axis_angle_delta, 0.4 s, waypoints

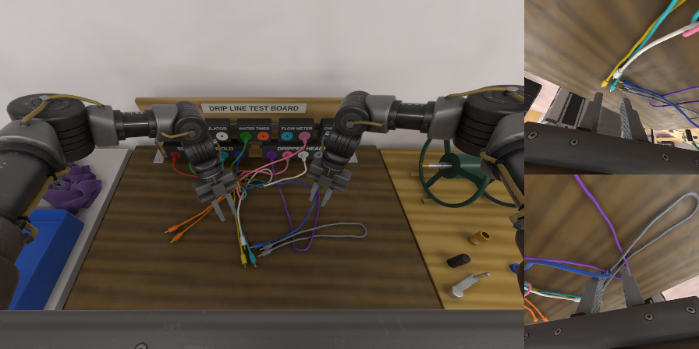R 467 -173 115, -30 16 -94, -50 -87 1, 28. L 416 101 121, -50 -29 -82, 51 -86 0, 28. Base. Head 0 54. Camera 123 0 724, 58 0 -81, 0 -100 0

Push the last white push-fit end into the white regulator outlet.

right position: 0.0 0.0 0.0; gripper: 2.8
left position: -1.2 -2.9 -3.3; rotation: -0.01 -0.01 -1.00 13.9
base: 0.0 0.0 0.0
